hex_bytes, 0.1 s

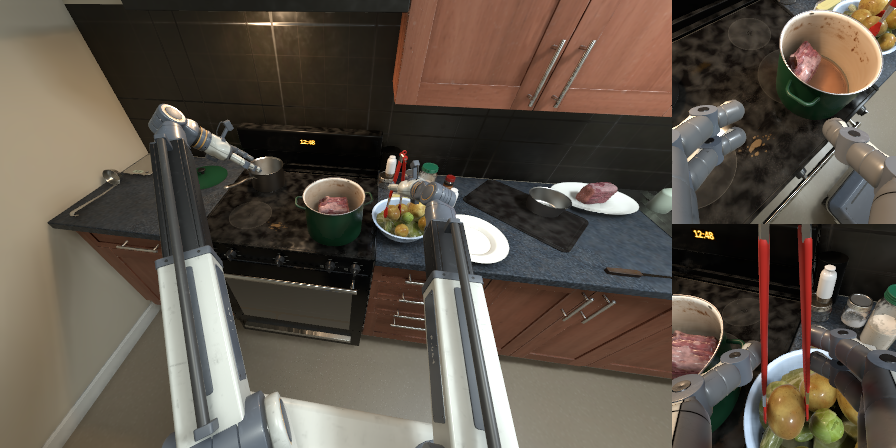R 218 478 718, -16 41 90, 98 -5 20, 30, tips 0 -23 146, 12 23 147, -12 25 147. L -274 407 715, 61 70 38, 60 -8 -80, 60, tips 0 39 145, 12 -38 147, -12 -38 147. Camera 740, 0 69 73, 100 0 0

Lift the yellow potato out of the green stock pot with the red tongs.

7B17FA81F800800800E0C800800800800800800800800800800800800800800800865800800800800800800800800800
